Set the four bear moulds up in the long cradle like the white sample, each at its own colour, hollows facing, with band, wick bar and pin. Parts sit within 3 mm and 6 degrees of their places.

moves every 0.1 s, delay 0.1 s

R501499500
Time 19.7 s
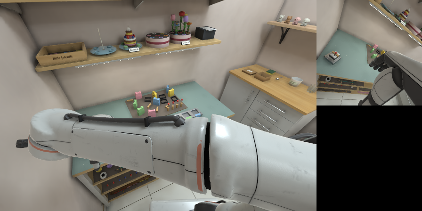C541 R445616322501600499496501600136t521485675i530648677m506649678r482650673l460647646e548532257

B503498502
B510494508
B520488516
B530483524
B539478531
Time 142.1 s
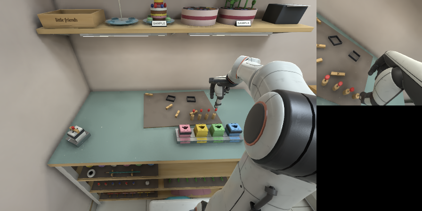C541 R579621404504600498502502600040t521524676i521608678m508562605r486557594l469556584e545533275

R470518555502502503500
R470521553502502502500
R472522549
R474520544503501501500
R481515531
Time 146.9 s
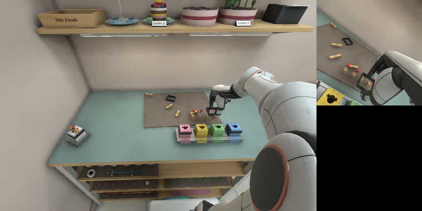C541 R575621378499600502497498600028t521532676i521599678m509564589r486560579l469560572e536531255

R507512468497498499500
R504509481
R503505491
hold
R500500500499500500500
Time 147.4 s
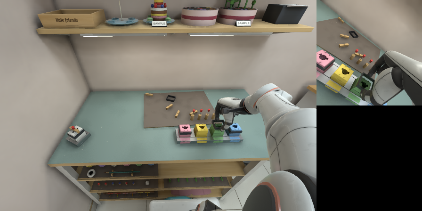C541 R578626363500600501495499600028t521532676i521599678m509564589r486560579l469560572e531532247

hold
hold
hold
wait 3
R500502500
R500505501499499501500
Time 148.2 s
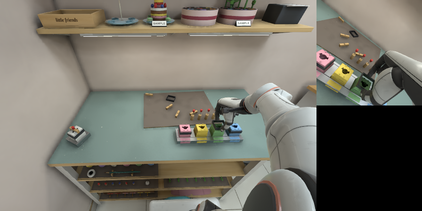C541 R578627363500600500495500600028t521532676i521599678m509564589r486560579l469560572e531532248

R500508501
R500509500500500500500
R500510499
R500511499t500514497r500501500
R500510500
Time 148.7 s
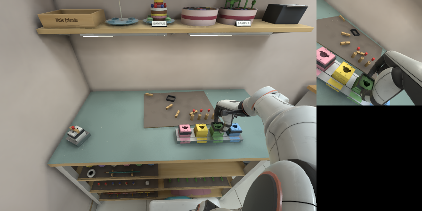C541 R578631363500600499494501600028t521532676i521599678m509564589r486560579l469560572e532532250

R500509500
R500507500
R500505500
hold
hold
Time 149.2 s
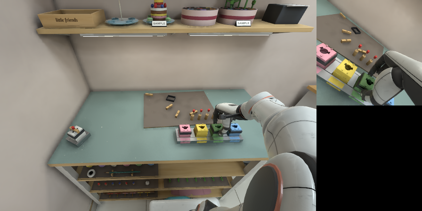C541 R578635363499600499494501600028t521532676i521599678m509564589r486561580l469560572e533532251

Rt500511498i501490498
Rt500504500i500497500
Rt500499500i500501500
Rt500499500i500501500
Rt500498500i500502500
Rt500498500i500502500
Rt500497500i500503500
Rm500500501r500500501l500500501
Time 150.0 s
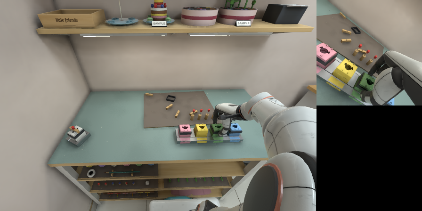C541 R578636363500600499494501600033t521529677i521602678m509564589r486561580l469560572e533532251

Ri500502500m500499507r500498506l500500504
Rt501499500i501502500m500499508r500498505l501497507
R500499500i501502500m500500508r500498509l501497508
R500495500i500502500m500500508
R500489499m500499508r500499507
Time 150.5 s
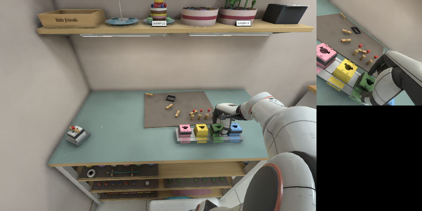C541 R578635363499600499494501600036t521527676i522606678m509563597r486558588l469557580e533532251

R500482499m500499506r500499504l501500502
R500478500t500497500i500502500r500500503l501500502
R497475504500501500500m500500502r500500502
R493473511500502501500m500500501l500499502
R486477523500503502500
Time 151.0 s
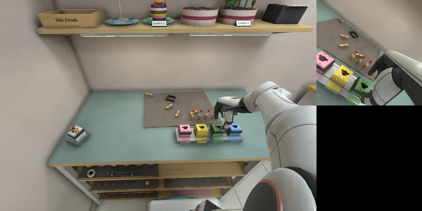C541 R577624364499600500495500600039t521525676i521608678m509562605r486558594l470556583e531532248

R479484536500505503500
R474492543500506503500
R472496545501507504500l501500500
R471500545502507504500
R471503546502507504500
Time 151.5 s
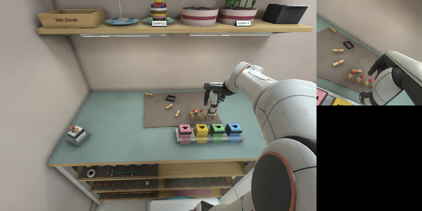C541 R564618385494600499506502600040t521524676i521608678m509562605r486557594l470555584e537531256

R471506546502507504500
R471509546502507503500
R471511545503507503500
R470512544503507503500
R470513542502507502500
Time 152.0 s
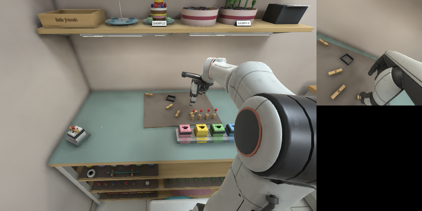C541 R548623410488599501519502598040t521524676i521608678m509562605r486557594l470555584e541532274

R469515541502507502500
R468516541503506501500
R468517540502506501500
R469516536502505500500
R473514531502504500500
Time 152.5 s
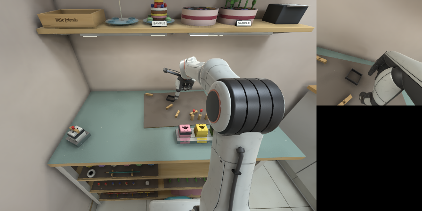C541 R530632432486599503531502595040t521524676i521608678m509562605r486557594l470555584e538539296

R480510523502503500500
R488507514501502500500
R495503505501501500500
hold
hold
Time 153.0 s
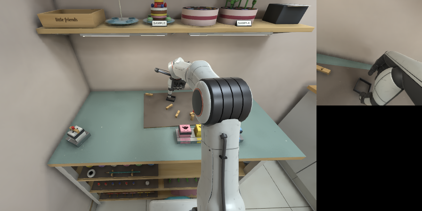C541 R522636441487599504535501594040t521524676i521608678m509562605r486557594l470555584e534545306

hold
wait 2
R501498499
hold
R501498499
hold
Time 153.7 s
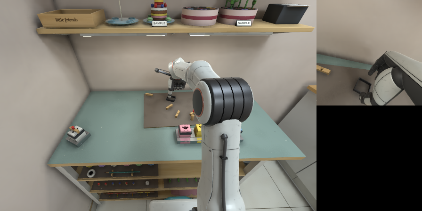C541 R522636441487599505534500594040t521524676i521608678m509562605r486557594l470555584e535544306

hold
R501504499
R501510499500501500500
R501518499
R501522499t500504500i500498500
R501520499t500506500i500492500
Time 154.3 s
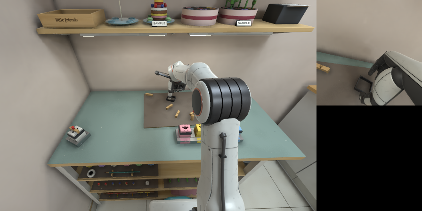C541 R523641441487599505535500594040t521524676i521608678m509562605r486557594l470555584e534545307

R500512499i500490500
R500504499t500505500i500496500
Rt500504500i500496500
Rt500501500i500499500
Rt500504499i500493499m500500498r500500498l500500499
Rt501510498i501488498m500499495r500500496l500500496
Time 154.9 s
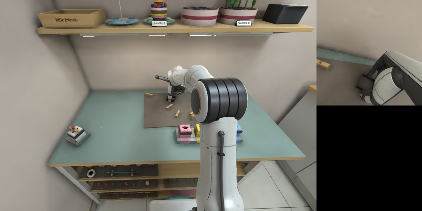C541 R523646441487599505535500594030t521530677i522601678m509562605r486557594l470555584e534546309

Rt501514498i502485497l501501496
Rt501514498m500500495r500500496l501501496
Rt501515497i502485497m500500495r500500496l501501496
Rr500500496
R501494499m500500496r499501496l500501497
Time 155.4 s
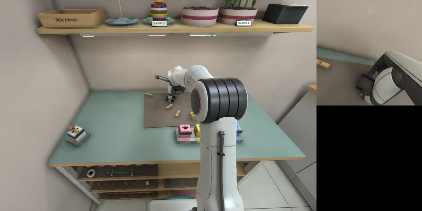C541 R523646441487599505535500594027t522532676i522599678m509561597r486557588l470557578e534546309

R501488498m500500496r499501496l500501497
R504479492501499500500
R508473484501497500500m500501496r500501496l500501497
R514469471500495501500
R520468460499494501500
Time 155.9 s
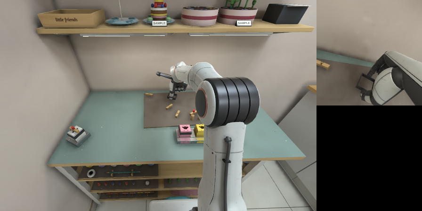C541 R525637436487599506532499595027t522532676i522599678m509562592r486558582l469558574e535543303

R522471454500493501500m500502498r500502498l500501499
R521475453499492501500
R521479452499492500500
R521482451499492500500r499501499
R521487449498492500500
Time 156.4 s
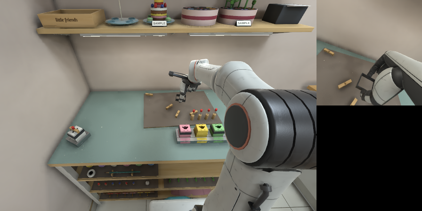C541 R536623412485599505519498598029t522532676i522599678m509564589r486560580l469559573e540533279

R521490449498492500500
R521495449498492500500
R521500448498492499500
R521505448498493499500
R521509449498494500500
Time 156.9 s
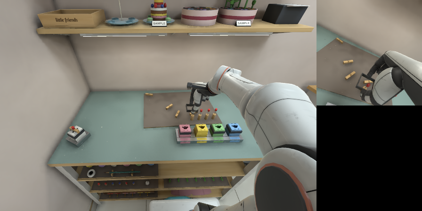C541 R548620384486599503505498600029t522532676i522599678m509564589r485561580l469560573e538531254

R520512453498494500500
R517513458498495500500
R512511470498496499500
R508508482
R504504492
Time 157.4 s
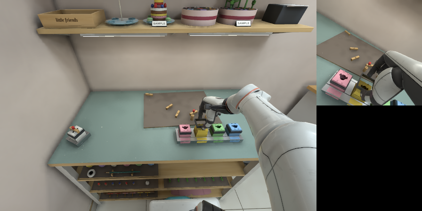C541 R556626364486599502496498600029t522532676i522599678m509564589r485561580l469560573e530534240

hold
hold
hold
R501500499499500500500
hold
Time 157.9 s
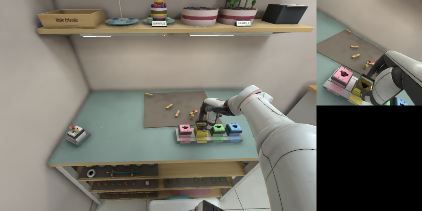C541 R557626362486599500496499600029t522532676i522599678m509564589r485561580l469560573e529534240

R501502500499500501500
R501505500499501501500
R501507500500501501500
R500509500
R500511499
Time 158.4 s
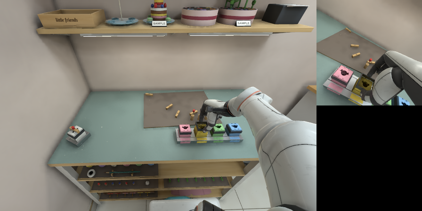C541 R557629362485599499497500600029t522532676i522599678m509564589r485561580l469560573e530534242

R500511499
R500511500t502515498i501485497r500501499
R500510500
R500507500
R500504500
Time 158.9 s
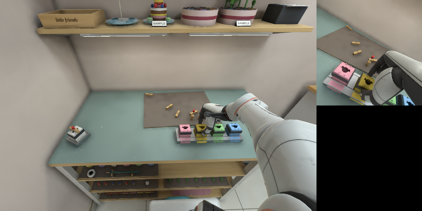C541 R557635362485599499497500600028t522532677i521599678m509564589r486561579l469560572e531533244

hold
Rt501513497i502487497
hold
Ri502488497
Rt501510498i501490498
Rt500504500i500497500
Rt500499500i500501500
Rt500499500i500501500
Rt500498500i500502500
Rt500498500i500502500
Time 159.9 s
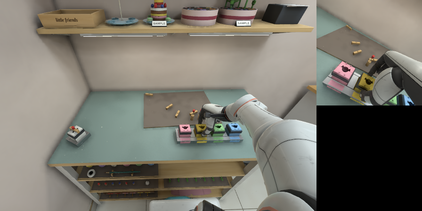C541 R557635362485599499497500600032t522529677i521600678m509564589r486561579l469560572e531533244

Rt500495500i500506500m500499502r500499502l500499502
Rt500497500i500505500m500499508l500500504
Rt499499500m500499508r500497508l500498505
Rm500500509r500498505l502497508
Rm500499508r500496506
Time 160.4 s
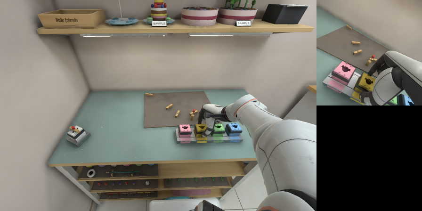C541 R557636362485599499497500600037t522526677i521606678m509563597r486559585l468558577e531533244

R500495499m500499507r500497505l501500504
R500489499l500500503
R501482500m500500502r500500503
R500478501t500498500i500503500r500501502
R495477506500497499500t500495500i500505500r500501502l501499501
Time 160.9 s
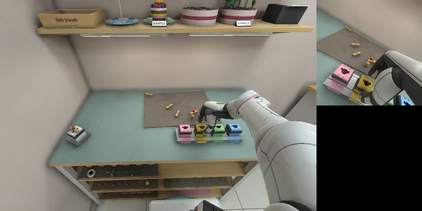C541 R557630362485599500497500600036t521526677i521606678m509562605r486556591l469556584e530533242

R489478512500493497500r500501502
R478482525500488494500
R468486537501483492500r500501501
R463492543502481491500
R461495545504479490500
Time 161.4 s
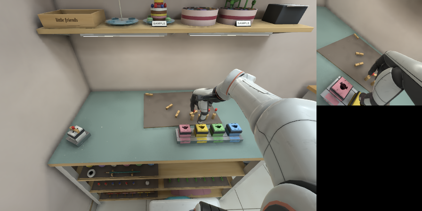C541 R547620375496600498476501597044t521522677i521611678m509562605r486557593l470555584e535532246

R461498544505479491500
R461499543506479492500
R462500543507480492500
R462501543507480493500
R461503543508479494500
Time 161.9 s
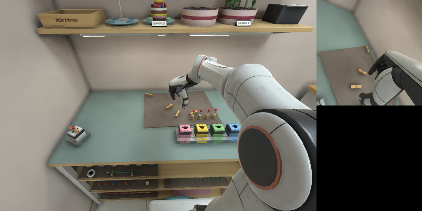C541 R526619399514599508441502581044t521522677i521611678m509562605r486557594l470555584e539531267

R462506542509480494500
R463508541509481494500
R463509541509481495500
R464512541510482496500
R463514541510482497500
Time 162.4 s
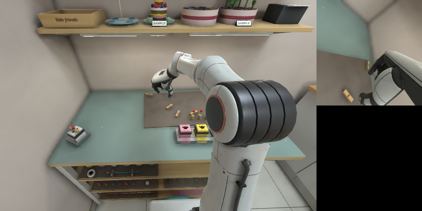C541 R505623423520594527416502554044t521522677i521611678m509562605r486557594l470555584e536536289

R464517540510483497500
R466518539510484498500
R469519536509486499500
R472518532509488499500
R481514523507491500500
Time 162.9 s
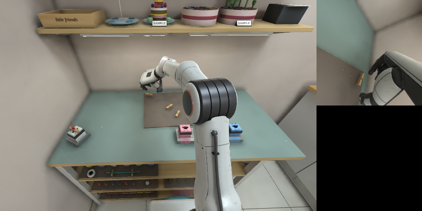C541 R486633445514588546404501527044t521522677i521611678m509562605r486557594l470555584e530547310

R489508514505495501500
R496503506503498501500
R500500501
hold
hold
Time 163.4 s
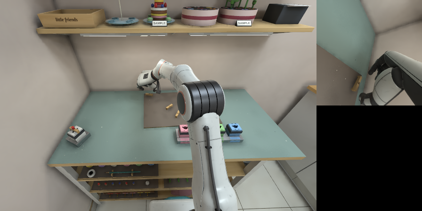C541 R481636450511585552402500521044t521522677i521611678m509562605r486557594l470555584e528553316

R503504499
R504510498
R503517498
R501521498t500504500i500497500
R501518499t500506500i500492500
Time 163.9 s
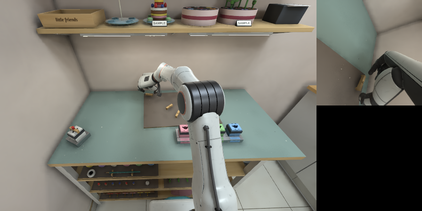C541 R482642450511585552402500521044t521522677i521611678m509562605r486557594l470555584e528553317

R501511499t500506500i500490500
R501504499t500505500i500495500
Rt500505500i500496500
Rt500501500i500498500
Rt501505499i501493499m500500498r500500498l500501498
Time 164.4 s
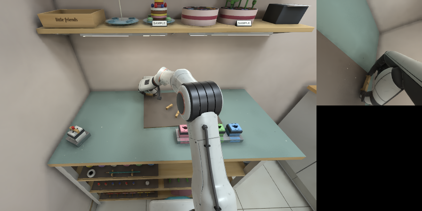C541 R482647450511585552402500521033t521528677i521603678m509562605r486557594l470555584e528554318

Rt501509498i501488498m500500495r500500496l501500496
Rt501512498i502487498r500500496l501501496
Rt500513498i501487498m500500495r500500496l501501496
Rm500500496r500500496l501501496
R500498499t501513498m500500496r500501496
R500494499m500500496r500501496l500501497
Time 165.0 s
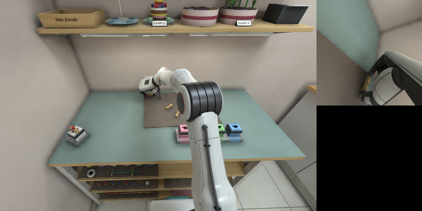C541 R482647450511585552402500521032t521529676i521601678m509562598r486557588l470557579e528554318

R501487499m500500496r500501496l500501497
R504476494500502501500m500500496r499501496l500501497
R508467488499506501500m500500496r499501496l500501497
R514464476499511501500
R519467466498515500500m500501497r500502498l500501498
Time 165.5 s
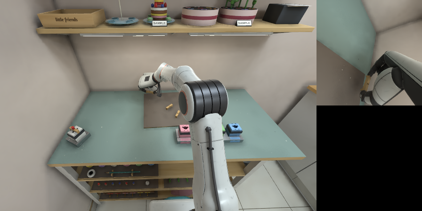C541 R483637448512585551403499525032t521529676i521601678m509562592r486558582l470558574e529550313

R522472462497516500500
R522477463497517501500
R522481464498517501500m500501500r499502499
R522484465498515500500
R521487465497515500500
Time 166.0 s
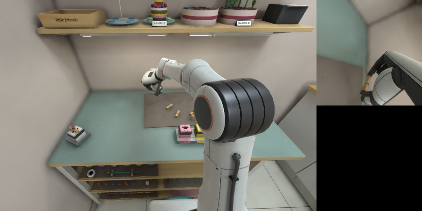C541 R495623429524587543415498552032t521529676i521601678m509563589r486560580l469559572e532537290

R521488465497515500500
R521490465498515500500
R522491464498515500500
R523494463498515500500
R523495463499515500500
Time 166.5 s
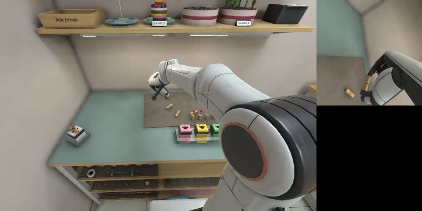C541 R507617409533589532432498574032t521529676i521601678m509564589r485561579l469559572e537532270

R523498462499516499500
R523500461499516499500
R524503460499517499500
R523505459499518498500
R522508458499518497500
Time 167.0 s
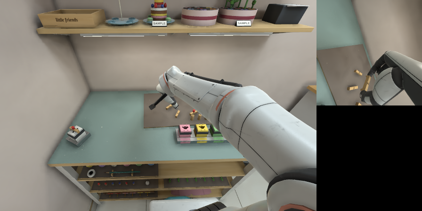C541 R520617388540589522457498590032t521529676i521601678m509564589r485561579l469559572e542532251

R522512457499519496500
R520515460499519495500
R517516464499517494500
R512513473499513495500
R507509483499509497500
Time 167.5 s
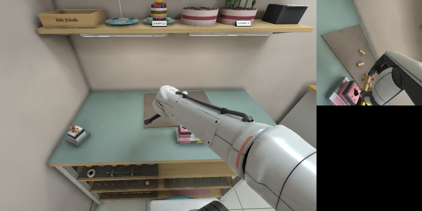C541 R531623366550586507488498599032t521529676i521601678m509564589r485561579l469559572e549534239

R504505492
hold
hold
R500500500499500499500
hold
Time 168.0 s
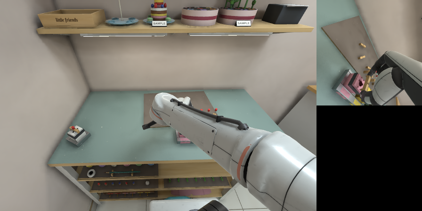C541 R534625361552585503496499600032t521529676i521601678m509564589r485561579l469559572e550534239

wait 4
R500500500
hold
hold
R501500500
hold
R501501500
R501503500500501501500
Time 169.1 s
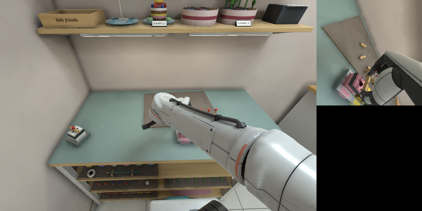C541 R533626361553585502496500600032t521529676i521601678m509564589r485561579l469559572e549534239

R501505500
R502506500499500500500
R502507500499500500500
R501508500
R500508499
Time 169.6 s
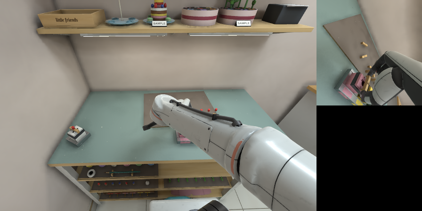C541 R534629361552585501497501600032t521529676i521601678m509564589r485561579l469559572e549534241

R500506499
R500503500
hold
hold
Rt501510499i502490498
Rt500503500i500497500
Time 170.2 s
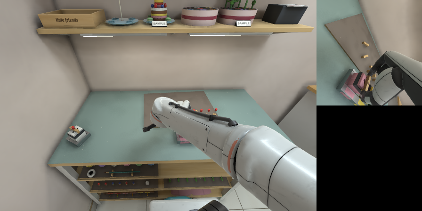C541 R534631361553585501497501600032t521529676i521601678m509564589r485561579l469559572e548533242

Rt500499500i500501500
Ri500502500
Rt500498500i500502500
Rt500498500i500502500
Rt501495500i500506500m500499502r500499502l500499502
Rt501497500m500499508
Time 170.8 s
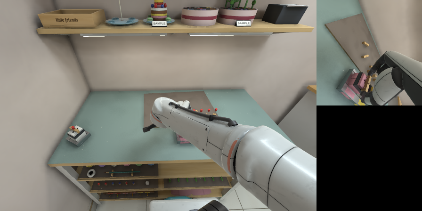C541 R534631361553585501497501600036t520526677i521603678m509564589r485561579l469559572e548533242

Rt501499500m500497511r500497508l501497507
Rt500501500i500501500m500498510r500498506l501499504
R501499500m499500508l501498508
R501495500r500500503l501499506
R500491500m500501503r500500503
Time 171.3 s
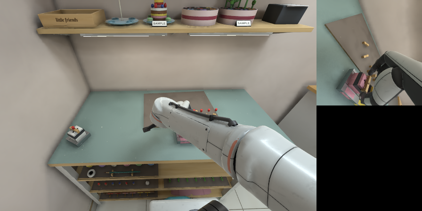C541 R534631361552585501497501600040t521524677i521609678m509561602r486558587l469557579e548533242

R500485499m500500502r500500503
R500481500500500501500t500498500i500502500r500500503l501500501
R499477506500503503500r500500503
R498476513500507506500r500500503
R494481525501512511500r500499502
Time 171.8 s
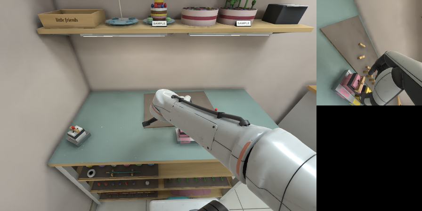C541 R533623362551586501499500600042t521523677i521610678m509562605r486558592l470555584e549534240

R491487535502517516500
R490496539503519518500
R491503539505519518500
R492511538507519517500
R493516537508519516500
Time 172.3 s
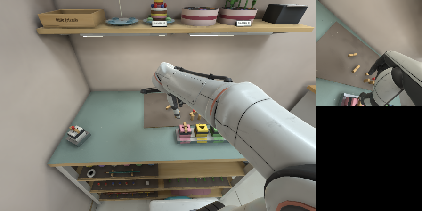C541 R527618379522597492529501596043t521522677i521611678m509562605r486557594l470555584e541531256

R493520536509517515500
R493522537510516515500
R494521536511515514500
R495520537511514512500
R495517535510512510500
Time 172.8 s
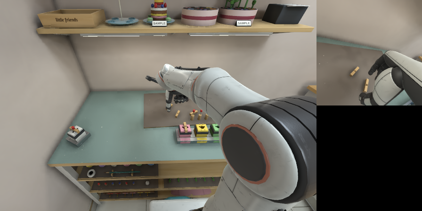C541 R521629401493600504559501581043t521522677i521611678m509562605r486557594l470555584e536532273

R496514532510510509500
R498509522508507506500
R499505513505504503500
R499501505503502501500
hold
